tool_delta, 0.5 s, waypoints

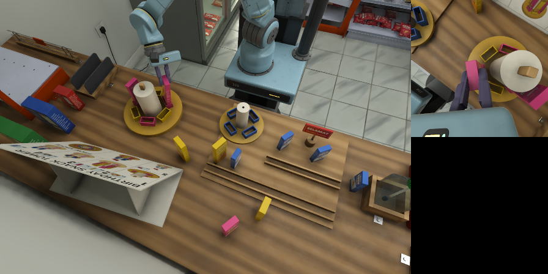R -191 610 560, 14 79 -60, -91 -14 -40, 16. Base. Camera 1604, -6 87 48, 100 7 0

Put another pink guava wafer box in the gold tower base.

R481513511512508510484 B500500500
